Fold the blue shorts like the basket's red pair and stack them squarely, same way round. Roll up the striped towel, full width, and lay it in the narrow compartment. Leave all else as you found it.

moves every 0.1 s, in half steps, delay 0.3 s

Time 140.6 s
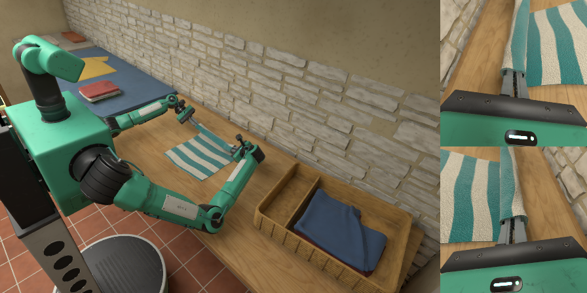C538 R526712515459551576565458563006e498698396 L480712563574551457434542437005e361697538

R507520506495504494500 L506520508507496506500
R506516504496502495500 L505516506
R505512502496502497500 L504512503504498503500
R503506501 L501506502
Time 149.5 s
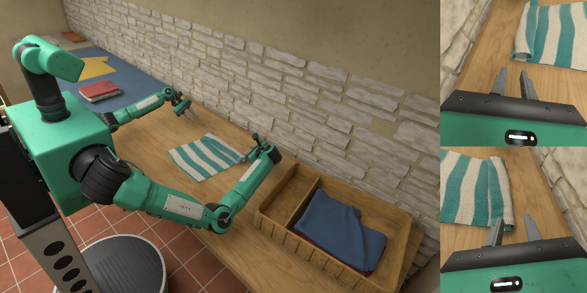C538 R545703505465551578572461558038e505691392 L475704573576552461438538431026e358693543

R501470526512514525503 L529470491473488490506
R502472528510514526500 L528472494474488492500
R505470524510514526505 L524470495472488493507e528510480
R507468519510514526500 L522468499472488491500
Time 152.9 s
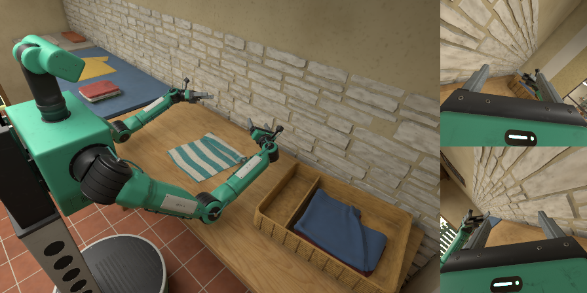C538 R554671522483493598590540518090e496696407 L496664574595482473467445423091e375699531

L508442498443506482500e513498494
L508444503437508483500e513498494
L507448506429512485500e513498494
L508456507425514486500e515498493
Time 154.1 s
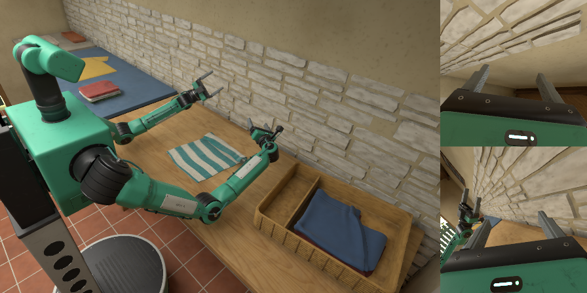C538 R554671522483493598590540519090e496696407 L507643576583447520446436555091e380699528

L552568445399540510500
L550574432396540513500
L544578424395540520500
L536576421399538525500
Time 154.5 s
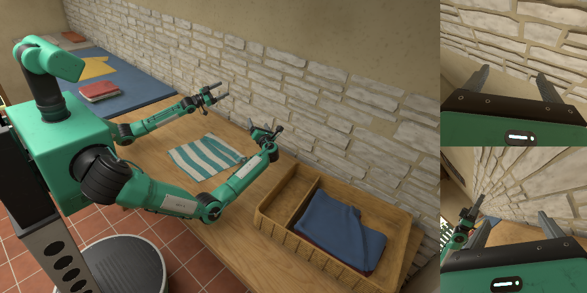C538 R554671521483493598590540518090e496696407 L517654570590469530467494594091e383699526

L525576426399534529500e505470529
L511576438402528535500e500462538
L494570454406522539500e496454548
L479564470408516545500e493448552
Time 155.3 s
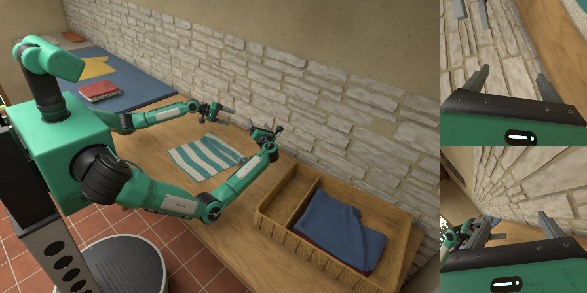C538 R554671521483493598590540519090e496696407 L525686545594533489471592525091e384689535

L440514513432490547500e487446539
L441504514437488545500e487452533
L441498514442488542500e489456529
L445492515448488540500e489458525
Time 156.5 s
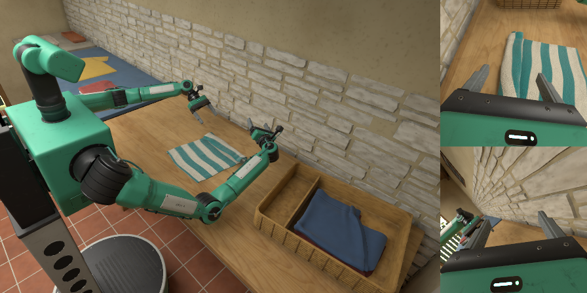C538 R554671522483493598590540518090e496696407 L495689552559557443427508432091e372663556

hold
hold
hold
R497496499501500502500
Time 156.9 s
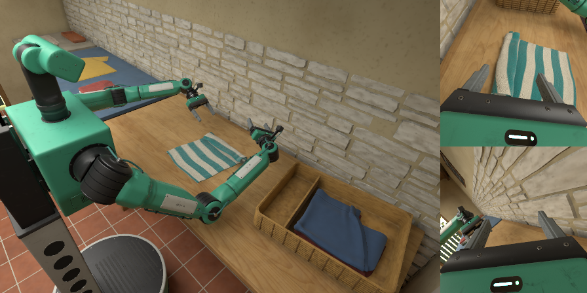C538 R554671522483493598590540518090e496696407 L492688553558556440428500430091e371661557

R497494499
R497490499503500505500
R497484499506500508500e502496504
R497478499509500514500e503496501
R499470498510502517500e503496501 L499498498
R499464498513500523500e504496503
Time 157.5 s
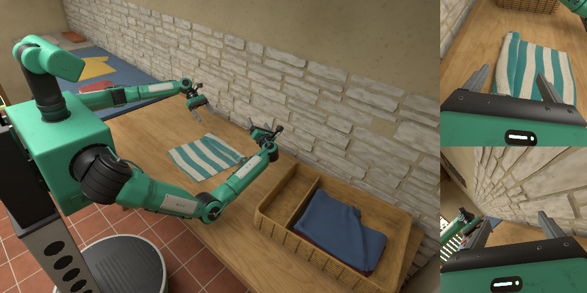C538 R554670522483492598589542519090e496696407 L492688553558556440428500430091e371661557

R499460498514500526500e505496502
R501458497517498532500e504496500
R505454496519498535500e504494500
R508454494520498539500e504494500
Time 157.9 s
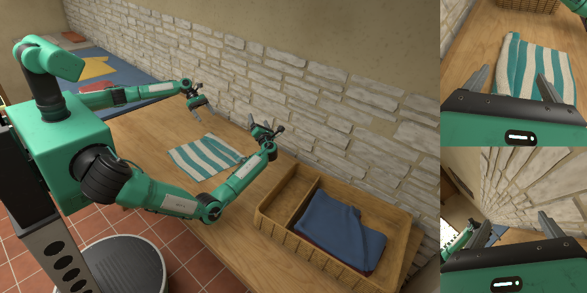C538 R554665522485483597583551522090e496696406 L492688553558556440428500430091e371661557

R509452491520496544500e504496498
R511454490521494550500e505496497
R515458491521492554500e505496497
R522464490522492561500e505496497
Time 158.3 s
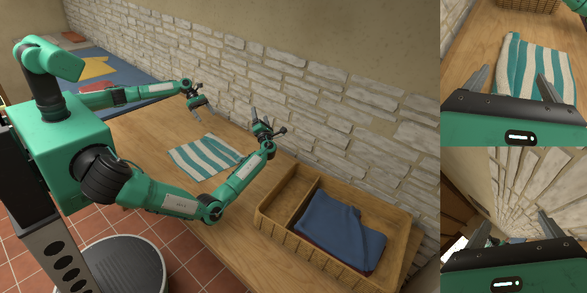C538 R555656521491467594567567530090e497695405 L492688553558556440428500430091e371661557

R525470488521490563500e505496497
R526478490521488568500e505494496
R528486494520486570500e505494497
R530500497519484573500e505496497
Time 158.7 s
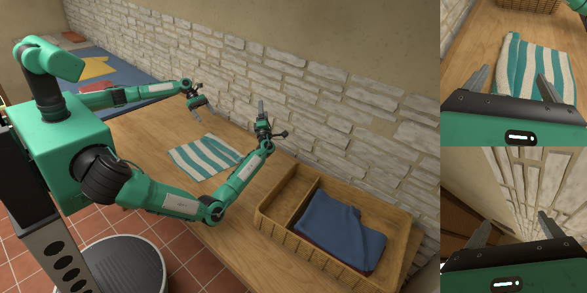C538 R559648520503452588535583544090e498695403 L492688553558556440428500430091e371661557

R530512499517482578500e505496496
R528522503516480581500e506496495
R523534507514478582500e506494495
R517548512511476585500e508494494
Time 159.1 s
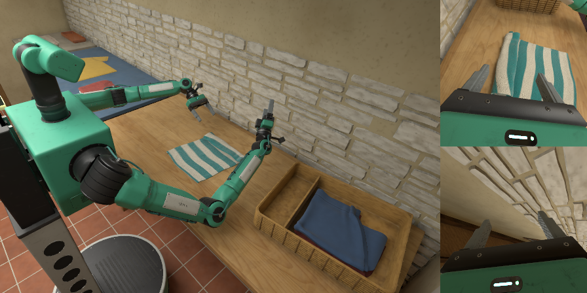C538 R565645519521446582486581557090e499695401 L492688553558556440428500430091e371661557

R508558518509476586500e507494492
R497568521507474587500
R488576526505472591500
R482582528502472598500
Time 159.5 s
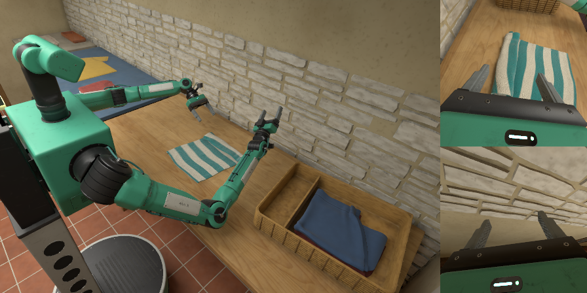C538 R571653521538457582435550557090e501694398 L492688553558556440428500430091e371661557

R480586529499474606500e519476498
R477588526494476615500e525466502
R473584522490480620500e530456504
R469572510486486621500e536450505
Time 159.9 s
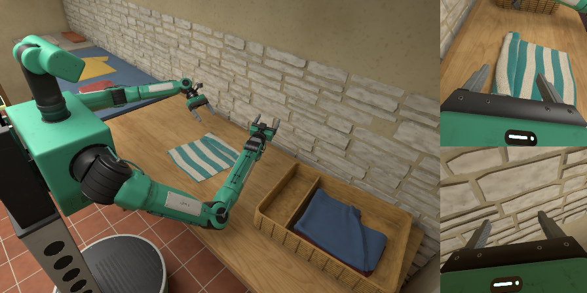C538 R569669526543482589410493543090e502693396 L492688553558556440428500430091e371661557

R464560499482492617500e534448506
R459550488479496611500e529452506
R453536480476500604500e524456509
R450526473473502599500e521458508 L497498499
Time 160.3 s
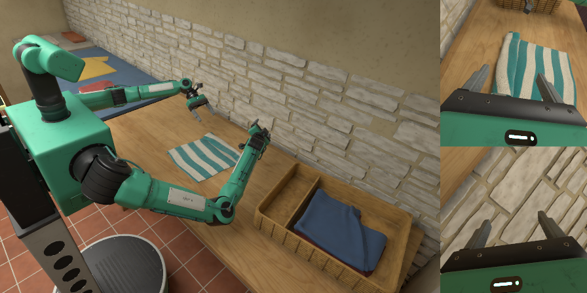C538 R564687531529521593441427534090e508686396 L492688553558556440428500430091e371661557

R448514469472504592500e519458509
R451506466473506583500e517462508
R450496464472506577500e516464506
R455488461471504571500e513468509
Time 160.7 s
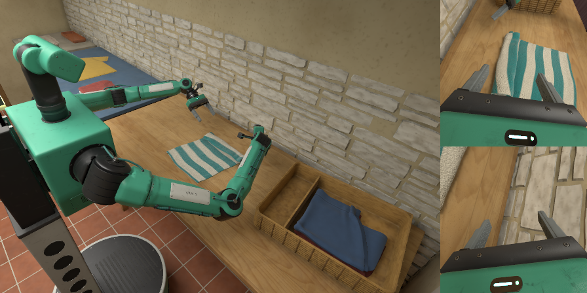C538 R555696527501549587507413549090e513676396 L492688553558556440428500430091e371661557

R460482461471504562500e511470510
R463478464473504555500e509474509
R468476464474502549500e509474509
R471476467478502543500e509478509
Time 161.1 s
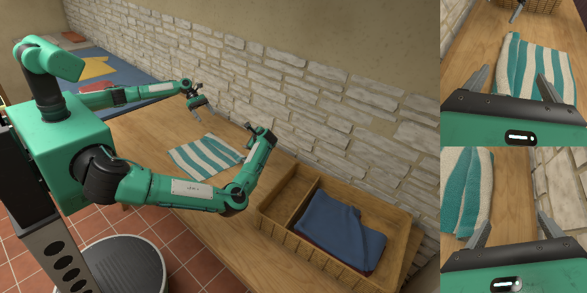C538 R546696519473559576553443563090e517669395 L492688553558556440428500430091e371661557

R478476471481502535500e507482510
R482480475482500528500e502484510
R484482481486500522500e502486510
R487486486490500516500
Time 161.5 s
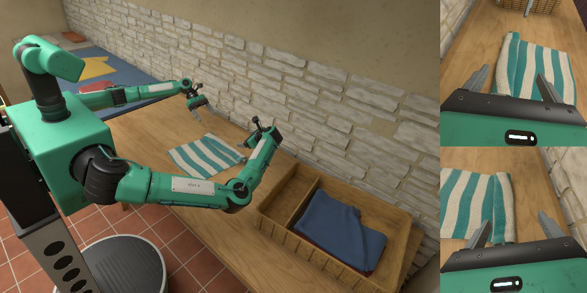C538 R539692512453558566569478569090e519664394 L492688553558556440428500430091e371661557

R490492489493500510500
hold
hold
L497500499
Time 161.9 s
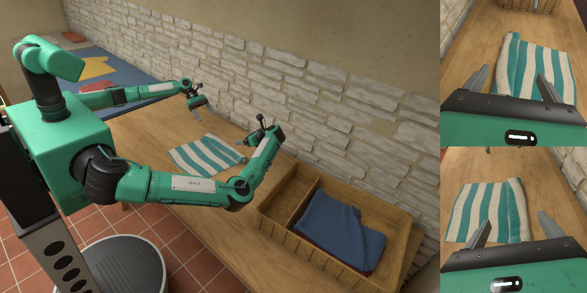C538 R536689508443556560572498569090e520661394 L492688553558556440428500430091e371661557

R498506501 L500508500
R499518503 L503518501
R501534506 L504532500
R503544507 L507542501
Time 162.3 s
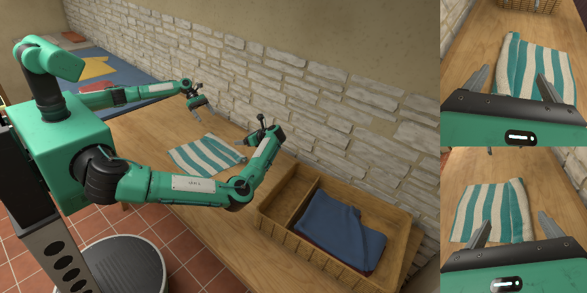C538 R536688508442556560572500569090e520661394 L492688553558556440428500430091e371661557

R501550506 L507550501
R501550506 L505552502
R498552505 L504552500
R500552504 L504550500e524514485
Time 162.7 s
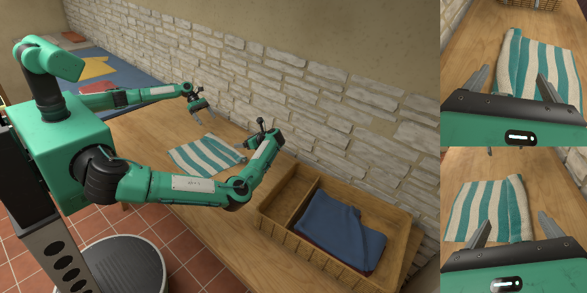C538 R537695509442556560572500569090e519664396 L494695553558556440428500431091e373664555

R497552504 L504552498
R495552504 L503552496
R495552503 L503550496
R495546503 L501546497
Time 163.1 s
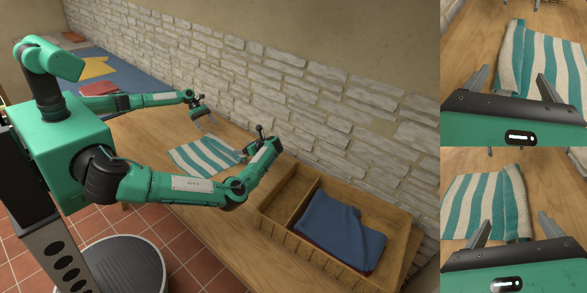C538 R537706510442556560572500570090e516668400 L495706554558556440428500431091e376668552

R496538500 L500538496
R496526500 L498526496
R497512499 L499512498
hold
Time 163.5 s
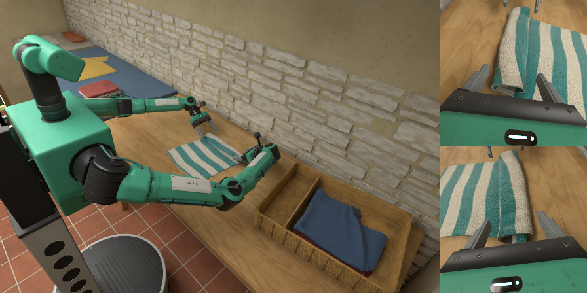C538 R536717511442556560572500570090e513672403 L496717553558556440428500431091e379672549

hold
L496498497
hold
R497496499500500500488 L497498499500500500487
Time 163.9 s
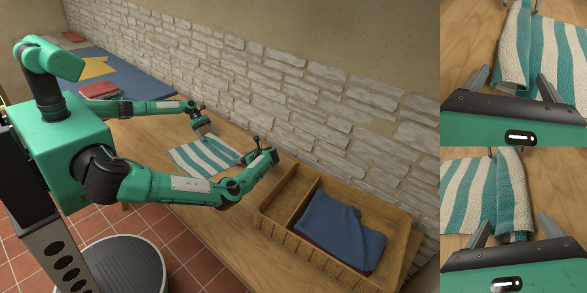C538 R536721511442556560572500569090e512673405 L496721553558556440428500431091e380674547

hold
R498496501 L499494498
R497496499500500500486 L497494499500500500486
hold
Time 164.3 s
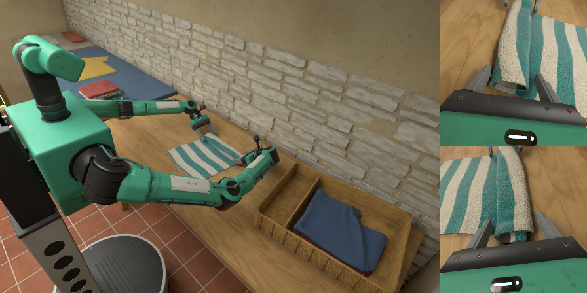C538 R536721511442556560572500569078e512673405 L496721553558556440428500431078e380674548

hold
R497498499
R497498499500500500490 L498498496500500500490
R497498499500500500490 L498498496500500500490
R497496499500500500496 L497498499500500500496
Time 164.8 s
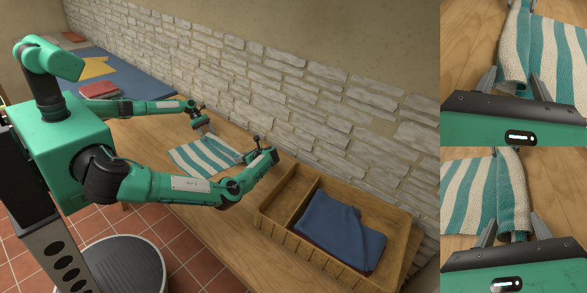C538 R536721511442556560572500570064e512673405 L496721553558556440428500431064e380674548

hold
hold
hold
R497498499500500500490 L498498496500500500490
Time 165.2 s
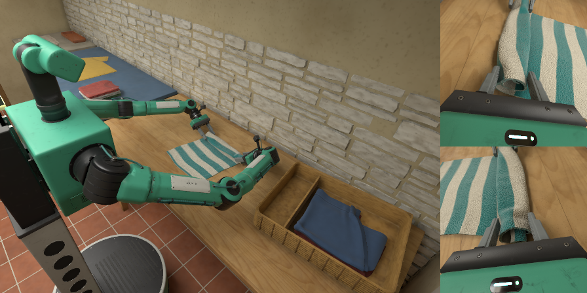C538 R536721512442556560572500570054e512673405 L496721553558556440428500431050e380674548

R497498499500500500490 L498498496500500500490
R497498499500500500497 L497498499500500500497
hold
hold
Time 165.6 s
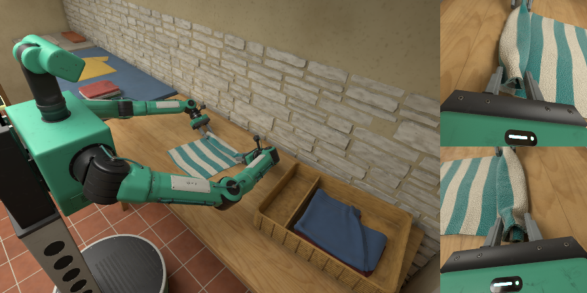C538 R536721512442556560572500570040e512673405 L496721553558556440428500431040e380674548

hold
R496498497500500500490 L497498499500500500490
Re503492505
R499498498499500498497 L496498497500500500497
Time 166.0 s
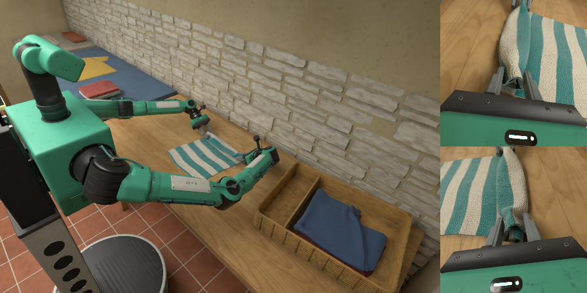C538 R536721512442556560572500570037e512673405 L496721553557556440428500431037e380674548

R499496498
R496496497500500500500
R496498497
L499498498
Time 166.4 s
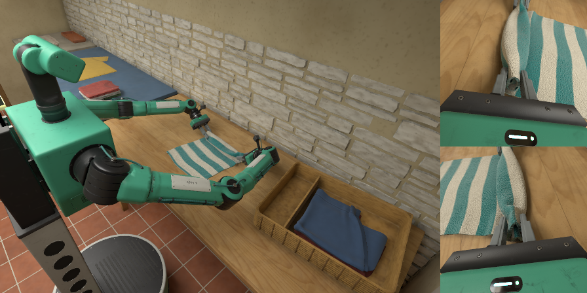C538 R536721512442556559572500570024e513672405 L496721553557556440428500431024e380674548

R497498499500500500490 L499498498500500500490
L497498499500500500490
R497498499500500500492 L497498499502500499492
L497498499
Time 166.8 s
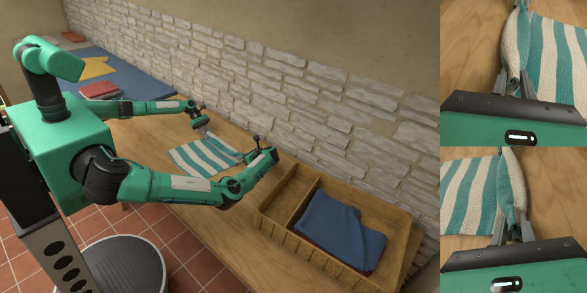C538 R536721512442556559572500570016e513672405 L496721553557556440428500431016e380674548

L497498499500500500500
hold
hold
hold
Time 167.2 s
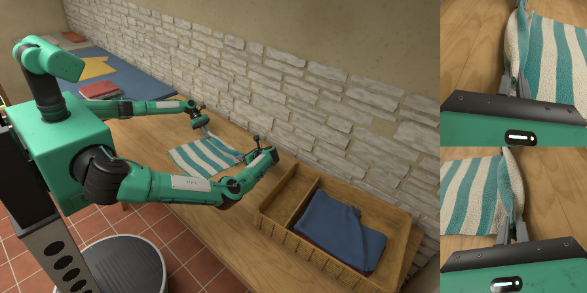C538 R536721512442556560572500570010e513672405 L496720553558556440428500431011e380674548

R497498499500500500495
hold
hold
hold
hold
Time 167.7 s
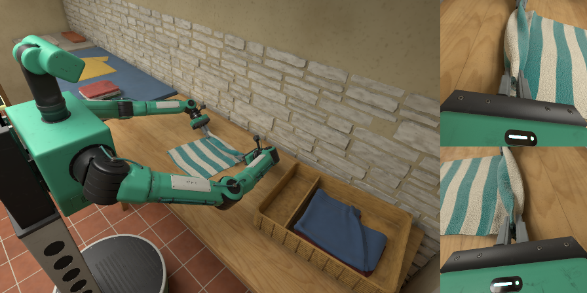C538 R536721512442556560572500570009e513672405 L496720553558556440428500431011e380674548

hold
R495488494 L492488497
R490474489 L488476493
R486460484 L480462490e475486518
R480448481 L474450486500500500490
R475444479 L471444485
R472444478502500499500 L469444481502500499500
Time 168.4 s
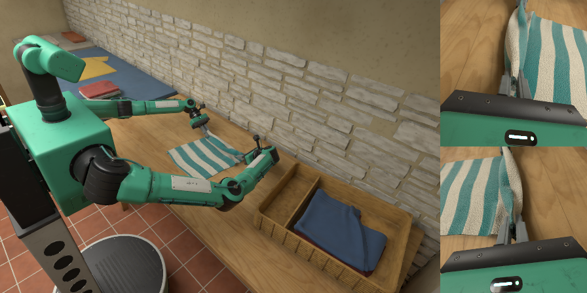C538 R535719511442556560572500570009e514672402 L495719552557556440428500431010e378674549

R472444478503500496500 L467444482503500496500
R472444478503500496500 L465442481503500496500
R469444477505500496500 L465442481504500494500
R467444476506500493500 L465444481506500493500
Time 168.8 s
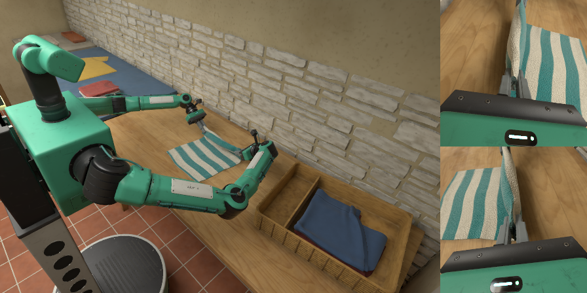C538 R531708507443556560572500569009e517670392 L490709549558556441428500430010e369671554

R467444476507500492500 L462444480507500492500e456480518
R467444476509500491500 L460444481509500491500e453478517
R467448476509500491500 L463446482511500490500e456480514
R468450478510500489500 L463448482510500489500e459484510
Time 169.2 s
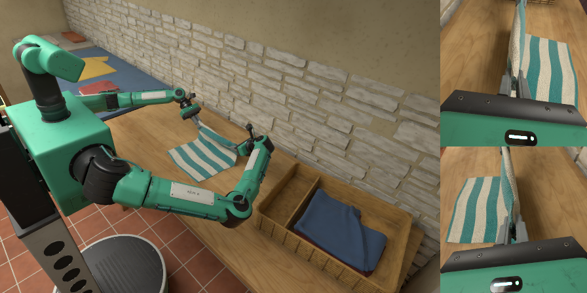C538 R524697503445556562572495569009e519668382 L484697545560556442428505430010e359668558

R468450479510500489500 L464448484510500489500
R468450479510498489500 L464450484510500489500
R470450479510500489500 L466450483512500488500
R473452480512500488500e504482470 L468452484512500488500
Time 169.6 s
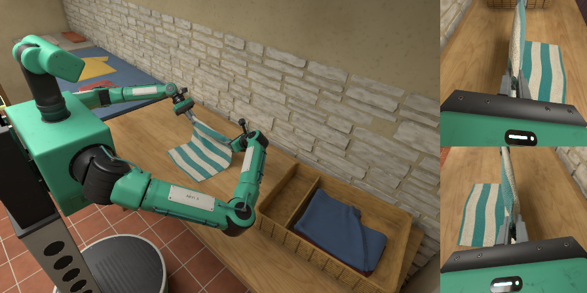C538 R517687498448555565572486568009e520665373 L476687541563556446429514431010e349664561

R473454480513500485500e503482468 L469452486514500487500
R474454481515500484500e502484471 L469452486515500484500
R474452481517500483500 L467452487517500483500
R474452481517500483500 L467452487517500483500
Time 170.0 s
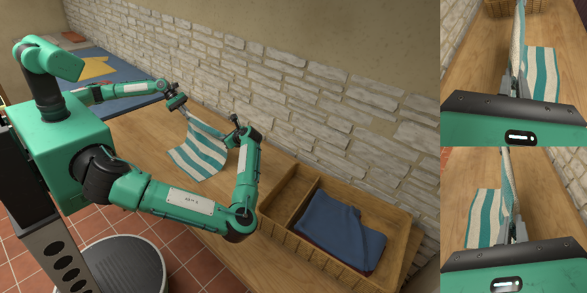C538 R511677495452554569570475567009e521662366 L470677537568554450431525432009e340660563

R474454481518500481500 L470452488518500481500
R475454483519500480500 L470452488519500480500
R476454482520500477500 L470454488521500479500e462480500
R475454483520500477500 L470454488521500479500
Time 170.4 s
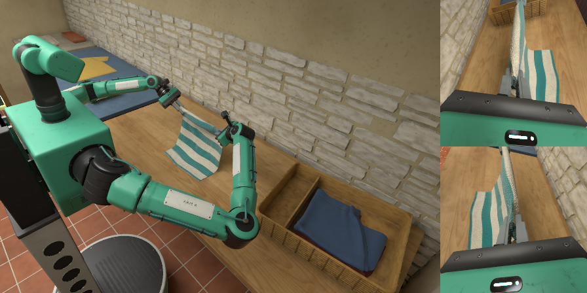C538 R505668491458551575566461564009e521659359 L464668534573552456434539436009e332657563

R477456484522500476500 L471456489522500476500
R477458484522500476500 L473458489524500476500
R477456484524500476500 L473458489524500476500
R477458484524502476500 L473456489524500476500
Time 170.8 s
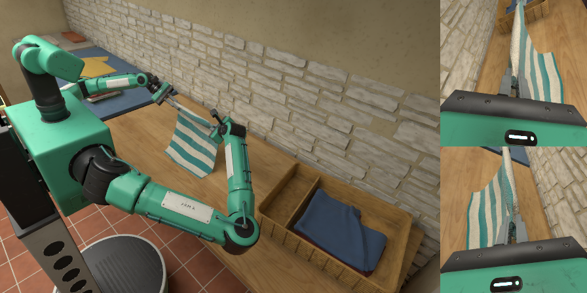C538 R499659488465546581559444558009e520656353 L458659531580546462440556442009e324654563

R478460486524502476500 L473458490526500475500
R481462487524500476500 L476462491524500476500
R484468490520500477500 L479468492521500479500
R489476492515500484500 L484476494515500484500
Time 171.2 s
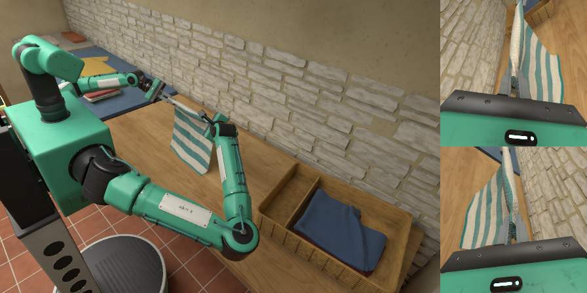C538 R494650485472538588549426547009e519654347 L453651528587538469451573453009e316652562

R495486494508500489500 L491484500508500489500
hold
hold
R502498499502502499500
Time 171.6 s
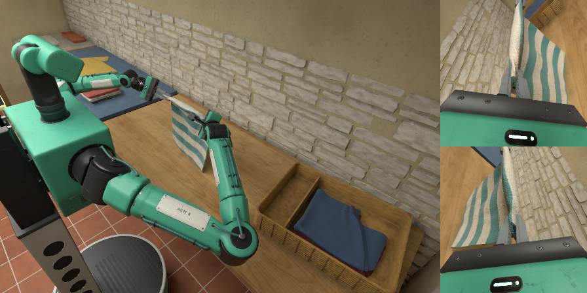C538 R490644483476529593538415536009e518653344 L449645526592529473462585464009e310650561

hold
hold
hold
hold
